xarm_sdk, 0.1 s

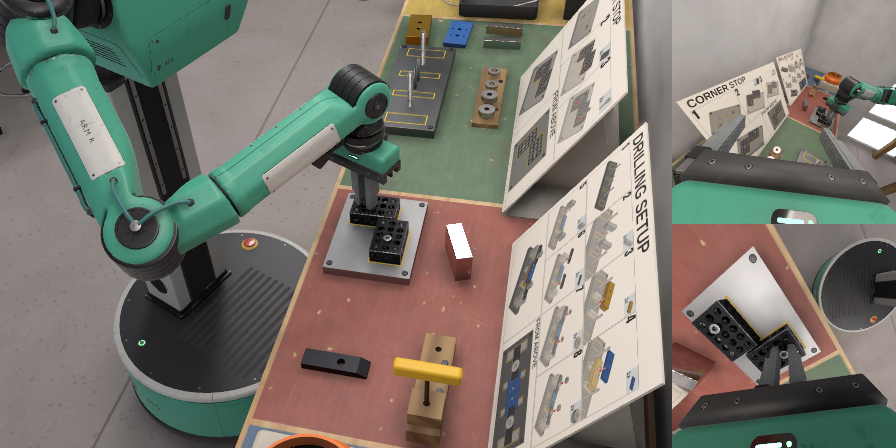R 523 -45 54, 0 1 -100, -100 4 0, 12. L 467 435 331, 66 -68 -33, -71 -70 2, 110. Base. Camera 1074 -786 886, -46 55 -69, 80 59 -7
right.set_servo_cartesian([523.1, -45.1, 53.8, -180.0, 0.8, -92.2])
right.set_gripper_position(93)
left.set_servo_cartesian([467.5, 434.5, 331.5, 175.7, -70.6, -41.5])
left.set_gripper_position(850)
base.move(0.0, 0.0, 0.0)

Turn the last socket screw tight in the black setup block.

right.set_servo_cartesian([523.5, -46.1, 54.9, -180.0, 0.8, -92.1])
right.set_gripper_position(209)
left.set_servo_cartesian([467.5, 434.3, 331.5, 176.0, -70.6, -41.7])
